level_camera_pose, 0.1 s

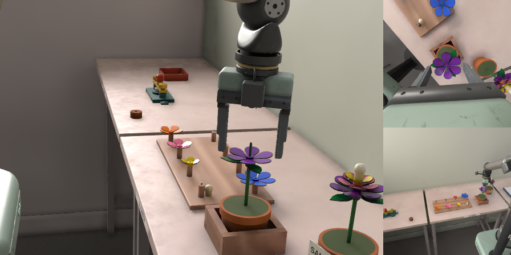R 107 291 781, 0 100 0, 97 0 -22, 80. Camera 1312, 1 32 95, 100 -4 0
R527573445500600500597500478080

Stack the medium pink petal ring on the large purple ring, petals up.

R526568446
